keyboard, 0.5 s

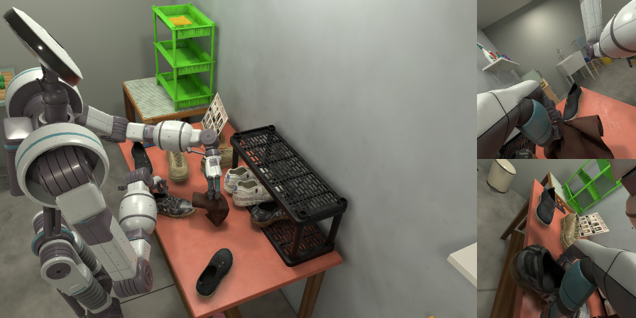R -279 1344 1419, 31 95 -3, 10 0 100, 102, tips 22 -4 153, 30 119 155, 6 119 155. L -28 1223 1335, 10 93 -36, -24 37 90, 0, tips 18 -40 153, 33 -60 154, 7 -61 154. Base. Camera 1399, 4 61 79, 100 -7 0

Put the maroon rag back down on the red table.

R> a15 r65 s5 x8 thumb -1 3 0 index 0 -3 1 middle 0 -1 0
